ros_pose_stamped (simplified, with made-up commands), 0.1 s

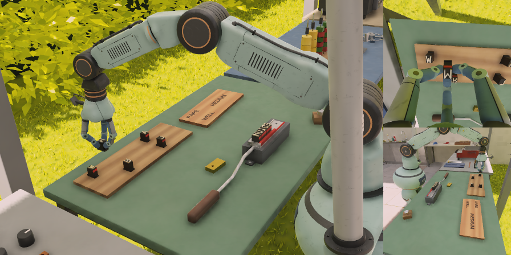R 647 126 103, 5 0 -100, -46 -89 -2, 15, tips 0 -15 146, 15 10 146, -12 7 145. Base. Camera -230 879 745, 52 -71 -48, -82 -56 -5
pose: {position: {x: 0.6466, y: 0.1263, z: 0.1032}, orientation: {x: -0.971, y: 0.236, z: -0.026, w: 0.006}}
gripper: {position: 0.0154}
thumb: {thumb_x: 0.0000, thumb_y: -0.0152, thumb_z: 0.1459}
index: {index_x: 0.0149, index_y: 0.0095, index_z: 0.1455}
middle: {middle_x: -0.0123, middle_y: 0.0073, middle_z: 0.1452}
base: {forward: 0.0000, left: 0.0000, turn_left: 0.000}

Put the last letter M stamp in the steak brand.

pose: {position: {x: 0.6183, y: 0.0924, z: 0.1227}, orientation: {x: -0.987, y: 0.134, z: -0.082, w: 0.018}}
gripper: {position: 0.0007}
thumb: {thumb_x: 0.0000, thumb_y: -0.0032, thumb_z: 0.1399}
index: {index_x: 0.0019, index_y: -0.0004, index_z: 0.1375}
middle: {middle_x: -0.0011, middle_y: 0.0010, middle_z: 0.1387}
base: {forward: -0.0001, left: 0.0000, turn_left: 0.000}
